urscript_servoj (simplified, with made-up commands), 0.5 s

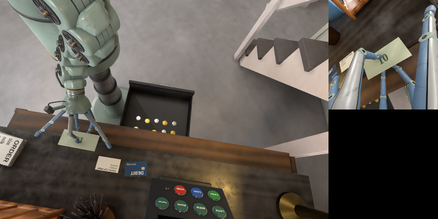R joints 28 32 -23 35 41 -26 -135, 332 -231 168, 45 -45 -77, -54 55 -64, 24, tips 0 -16 191, 139 -45 165, 12 16 191, -12 16 191, -137 -45 166. Torso joints 409. Camera 627 -88 866, -26 29 -92, 60 80 8
servoj([0.4824, 0.5604, -0.4076, 0.6025, 0.7074, -0.4498, -2.3560])
rq_move(221)
set_thumb([0.000, -0.016, 0.191])
set_index([0.139, -0.045, 0.165])
set_middle([0.012, 0.016, 0.191])
set_ring([-0.012, 0.016, 0.191])
set_little([-0.137, -0.045, 0.166])
set_torso([0.409])

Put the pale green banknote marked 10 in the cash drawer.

servoj([0.4171, 0.5544, -0.3858, 0.6186, 0.6971, -0.4595, -2.2977])
rq_move(237)
set_thumb([0.000, -0.010, 0.191])
set_index([0.138, -0.045, 0.165])
set_middle([0.009, 0.011, 0.192])
set_ring([-0.009, 0.012, 0.192])
set_little([-0.138, -0.045, 0.166])
